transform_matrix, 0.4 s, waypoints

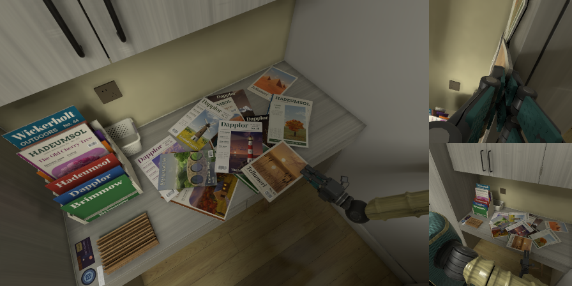R 582 -424 11, 97 24 0, 0 0 -100, 4. Base. Camera 340 66 909, 52 -20 -83, -46 -89 -7
matrix: 0.242 -0.002 0.970 0.582 -0.970 -0.003 0.242 -0.424 0.002 -1.000 -0.003 0.011; gripper: 0.004
base: 0.000 0.000 0.000

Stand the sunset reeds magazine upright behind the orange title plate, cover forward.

matrix: 0.318 0.032 0.948 0.601 -0.938 -0.133 0.319 -0.430 0.136 -0.991 -0.012 0.039; gripper: 0.000
base: 0.000 0.000 0.001
